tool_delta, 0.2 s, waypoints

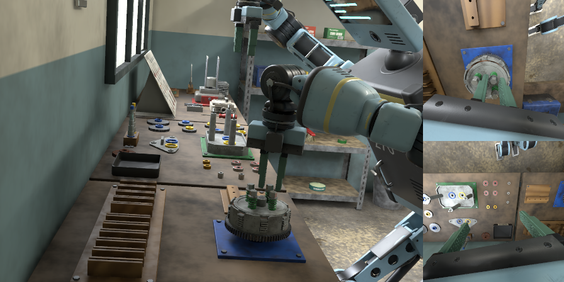R 101 72 1441, 0 100 0, 27 0 -96, 110. L 148 311 955, -1 100 2, 97 2 -26, 24. Base. Camera 434, 2 24 97, 100 -8 0

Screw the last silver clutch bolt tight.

R500500500 L500500501500500448476 B500500500
